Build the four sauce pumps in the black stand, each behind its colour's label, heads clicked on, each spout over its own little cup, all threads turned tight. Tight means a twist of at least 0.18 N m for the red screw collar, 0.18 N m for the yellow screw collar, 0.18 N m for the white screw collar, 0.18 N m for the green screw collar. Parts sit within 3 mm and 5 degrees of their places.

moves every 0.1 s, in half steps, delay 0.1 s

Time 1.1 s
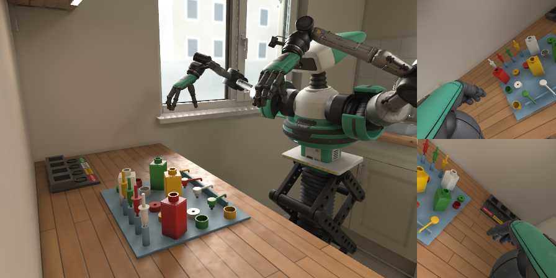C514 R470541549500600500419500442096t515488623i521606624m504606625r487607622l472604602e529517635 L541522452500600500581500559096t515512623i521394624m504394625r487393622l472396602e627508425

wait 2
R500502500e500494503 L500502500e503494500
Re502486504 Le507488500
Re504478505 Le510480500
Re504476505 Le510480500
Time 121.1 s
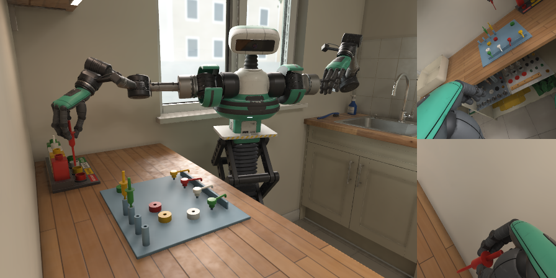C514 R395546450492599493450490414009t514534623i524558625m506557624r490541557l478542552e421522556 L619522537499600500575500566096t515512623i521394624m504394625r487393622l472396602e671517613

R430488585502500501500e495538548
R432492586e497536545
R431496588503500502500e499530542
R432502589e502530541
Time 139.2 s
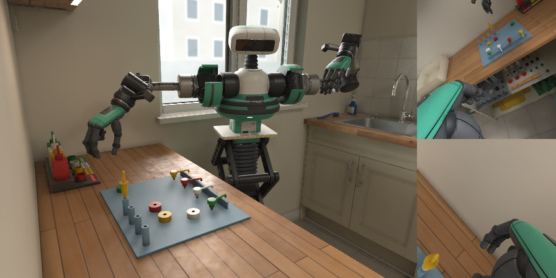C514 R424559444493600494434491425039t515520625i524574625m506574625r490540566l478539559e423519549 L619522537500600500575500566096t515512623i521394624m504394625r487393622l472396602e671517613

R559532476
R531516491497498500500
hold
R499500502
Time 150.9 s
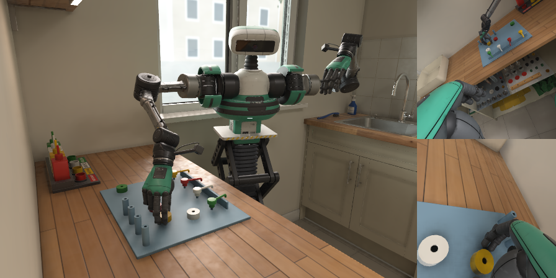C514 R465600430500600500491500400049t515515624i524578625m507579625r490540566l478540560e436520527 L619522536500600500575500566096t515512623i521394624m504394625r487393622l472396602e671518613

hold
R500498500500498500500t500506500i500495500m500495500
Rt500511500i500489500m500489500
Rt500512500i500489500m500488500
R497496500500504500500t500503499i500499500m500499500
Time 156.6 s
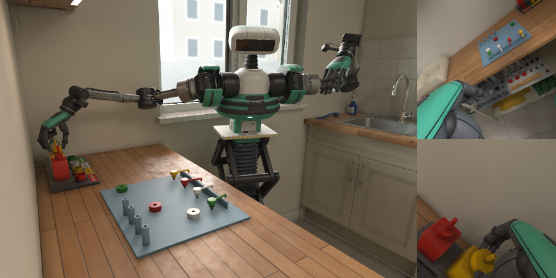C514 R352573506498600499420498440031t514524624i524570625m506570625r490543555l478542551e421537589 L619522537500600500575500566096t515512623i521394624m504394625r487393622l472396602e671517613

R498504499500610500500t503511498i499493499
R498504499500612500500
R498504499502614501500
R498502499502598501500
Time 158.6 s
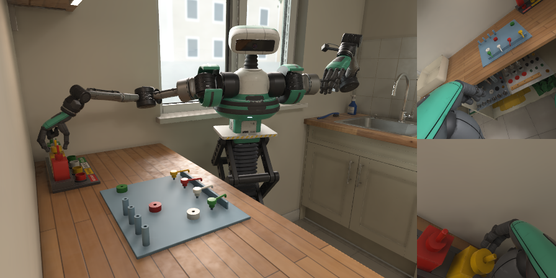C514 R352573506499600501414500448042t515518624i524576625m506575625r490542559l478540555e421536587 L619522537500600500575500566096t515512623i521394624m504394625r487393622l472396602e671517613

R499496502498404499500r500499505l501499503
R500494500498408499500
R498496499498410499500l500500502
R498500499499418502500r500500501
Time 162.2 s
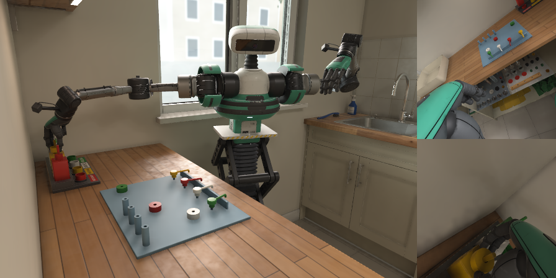C514 R352574505499600500417499556032t514524624i524571625m506570625r490543556l478541551e419523564 L619522536500600500575500566096t515512623i521394624m504394625r487393622l472396602e671517613

R499498502500502500500t500499500i500502500m500502500
R499500502500486500500t500498500i500502500m500502500
R498500499500440500500t500498500i500503500m500503500e494514565
R500498500500400500500t500496500i500503500m500504500
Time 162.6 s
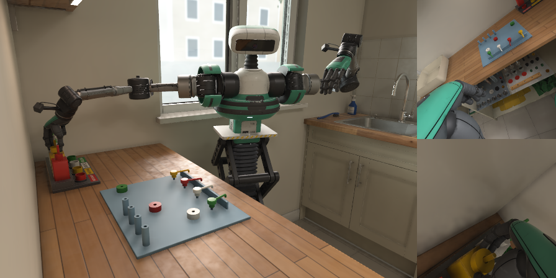C514 R351574505499600500412499547036t514521624i524573625m506572625r490543556l478541551e419524566 L619522536500600500575500566096t515512623i521394624m504394625r487393622l472396602e671517613

R500498503500384500500e503522604
R500498503500384500500
R502500501500390500500
R501498498500394500500r500499502l500499502e508498540 Le500498500
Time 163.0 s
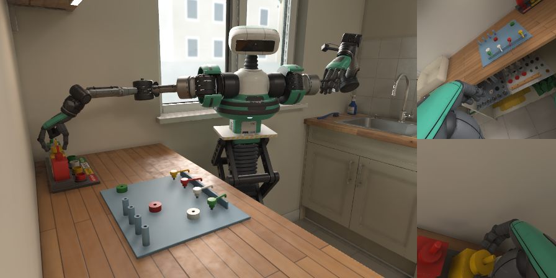C514 R352574506500600500406500467043t514518624i524576626m506576625r490543556l478541551e419527585 L619522537500600500575501566096t515512623i521394624m504394625r487393622l472396602e671517613

R498498499499402502500t501500500r500498506l500498505
R497498500497408500500r500499505l500499504
R499500502498410499500
R500500500498408499500r500500502l500500502
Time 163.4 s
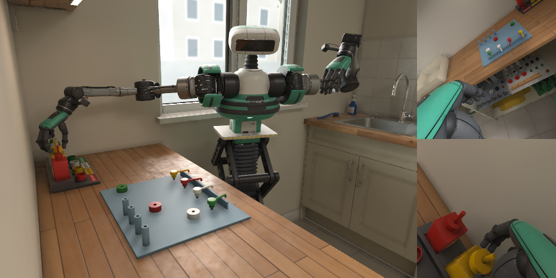C514 R352574506499600501451500413043t515518624i524576626m506576625r490541561l478540555e420529589 L619522537500600500575500566096t515512623i521394624m504394625r487393622l472396602e671517613

R500500497500414500500r500500502
R501498496500444500500
Rr500500502l501500502
Rr500500502
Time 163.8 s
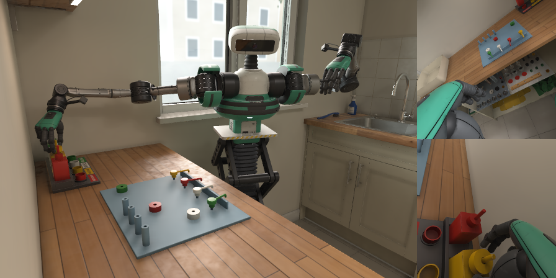C514 R351573505499600500499500400043t515518624i524576626m506576625r490541563l478540557e418529575 L619522536500600500575500566096t515512623i521394624m504394625r487393622l472396602e671517613

hold
Rr500499501l500500501
R500500500r500499501
Rt500506500i500494500m500494500r500499501
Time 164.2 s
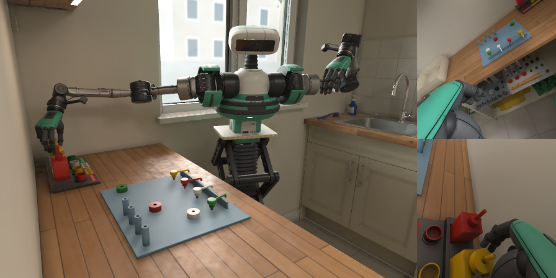C514 R352573506499600500499500400043t515518624i524576626m506576625r490541565l479540559e418529575 L619522537500600500575500566096t515512623i521394624m504394625r487393622l472396602e671517613

R500500500500498500500t500510500i500490500m500490500
Rt500505499i500498499m500498499
R500498500499502502500t501508498i499497499m500498499r500501498l500500498
R500498500500512500500t501513497i499495498m500497498r500500497
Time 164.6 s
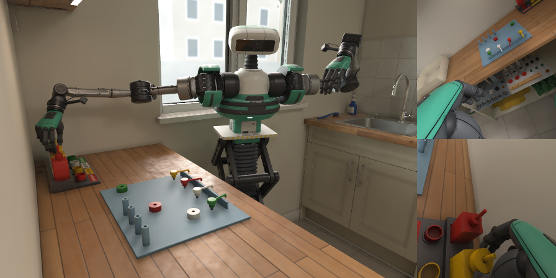C514 R352573506499600500500500400033t515523624i524572625m506570625r490540566l478540559e418529574 L619522537500600500575500566096t515512623i521394624m504394625r487393622l472396602e671517613

R500500500500524500500t501511498i499493499m500495499r500500497l501500497
R500500500500544500500i499492499m500495499r500500497
R499498502497570500500t502510498i499492499m500494499r500500497l501501498
R499498502497584500500t502511498r500500497l500501498e507490565
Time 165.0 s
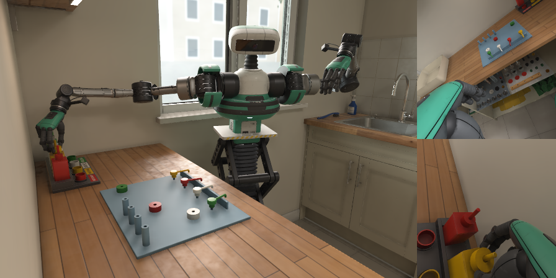C514 R351574506499600500474500403031t514524624i524571625m506570625r490540562l479540556e419530581 L619522536500600500575500566096t515512623i521394624m504394625r487393622l472396602e671517613

R502498501497590500500r500500497l500500498
R502498497498592499500l500500498e501482516
R502500497498594499500r500501497l500501498
R500500497498600499500
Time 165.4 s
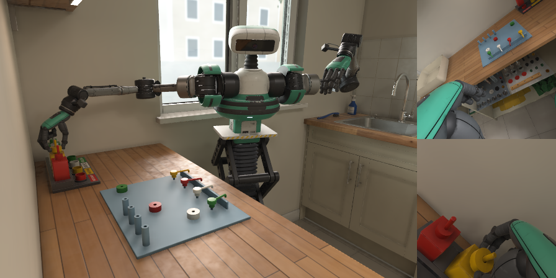C514 R352574506500600500420500440031t514524624i524571625m507569625r490540559l479540553e420526591 L619522537500600500575500566096t515512623i521394624m504394625r487393622l472396602e671517613

R498500499500606500500e490486443
R500500497500608500500r499501499l500501499
R501500498500610500500
R500500500500612500500
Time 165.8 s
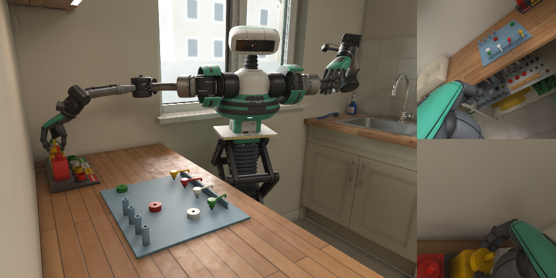C514 R351574506500600499401500514031t514524624i524570625m507569625r490542557l478542552e418523581 L619522537500600500575500566096t515512623i521394624m504394625r487393622l472396602e671517613

R500500500502584501500t503512497r500502499l500500499
R503498500503538500500
R503498502501510498500t503510498i499494498m499497498
Rt503508499i499495499m499497499
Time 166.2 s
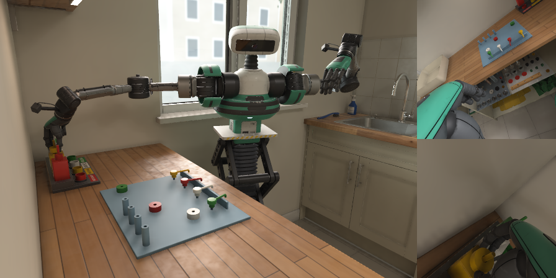C514 R351574505499600500418499558031t515524624i524571626m506569625r490543556l478542551e419522564 L619522536500600500575500566096t515512623i521394624m504394625r487393622l472396602e671517613

hold
R500500500t502508499
Rm500498499
Rt501504499i500498499m500499499
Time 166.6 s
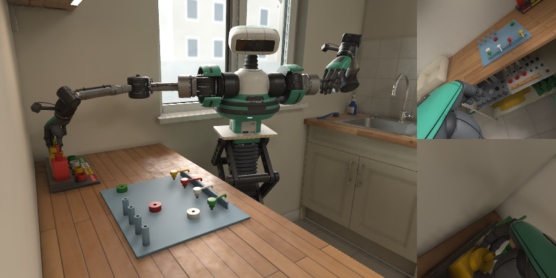C514 R352574506499600499418500558031t515524624i524571625m506569625r490543556l478542551e419522564 L619522537500600500575500566096t515512623i521394624m504394625r487393622l472396602e671517613

R500500500500498500500t500500499i500501500m500501500
R500500500500500500500t500499500
Rt500498500i500502500m500502500
R500498500500472500500t500498500i500502500m500502500
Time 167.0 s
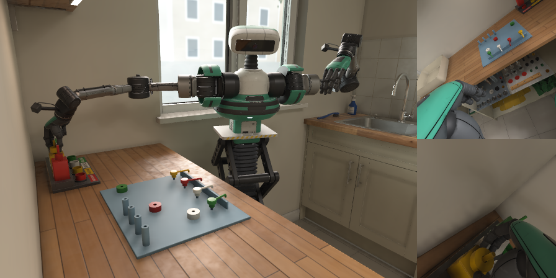C514 R352574505499600499418500558034t515522624i524572626m506570625r490543556l478542551e419522564 L619522537500600500575500566096t515512623i521394624m504394625r487393622l472396602e671517613

R500498500502424501500t500497500i500503500m500504500e493506584
R498498503502392501500t500497500
R499498504500384500500
R500498503500388500500i500501500e508516580
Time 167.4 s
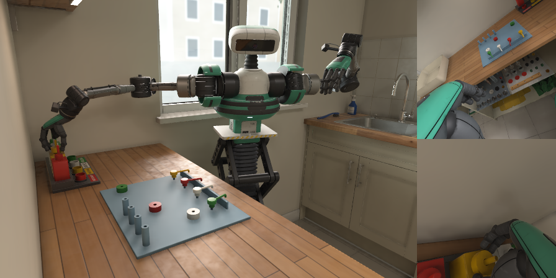C514 R351574505499600500400499503041t515519624i524575625m506574625r490544556l478542551e418523577 L619522536500600500575500566096t515512623i521394624m504394625r487393622l472396602e671517613

R500498500500394500500
R501500498500400500500r500499502l500499501
R500498500498406499500t500499500m500501500r500496504l501497503
R499498502498410499500r500499504l500499504
